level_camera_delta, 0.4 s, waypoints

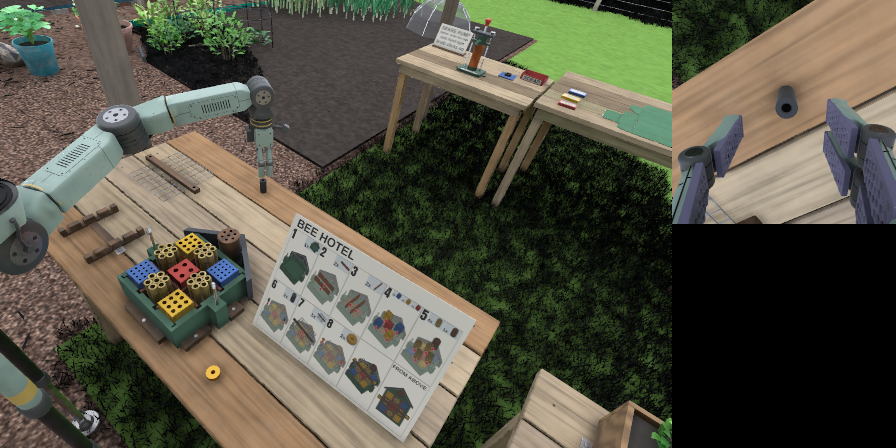R -164 716 1015, 0 100 0, 36 0 -93, 62. Base. Camera 821, 7 68 73, 99 -10 0

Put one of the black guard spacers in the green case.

R500556496501500499484 B500500500
